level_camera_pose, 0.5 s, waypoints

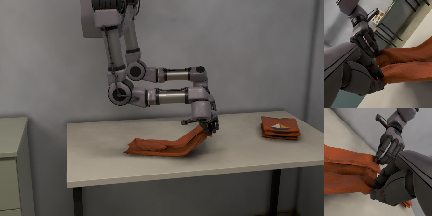R 203 608 1703, 28 90 33, 8 -36 93, 0, tips 15 42 125, 21 54 126, 5 53 127, -11 47 122, -28 48 109. L 212 608 1851, 22 90 -37, 9 36 93, 0, tips 14 -45 124, 21 -59 127, 5 -60 125, -11 -51 122, -29 -52 109. Base. Camera 730, 0 28 96, 100 -1 0
R551652676528590533508464593000t500500500i500500500m500500500r500500500l500500500 L553652713522590463509536593000t500500500i500500500m500500500r500500500l500500500 B500500500

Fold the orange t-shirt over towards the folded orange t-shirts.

R543645676533587536504461592000t505532484i499480491m500489494r499501500l500501500 L546644713527587459512540591000t505470484i498522491m500509496r500499500l500499500
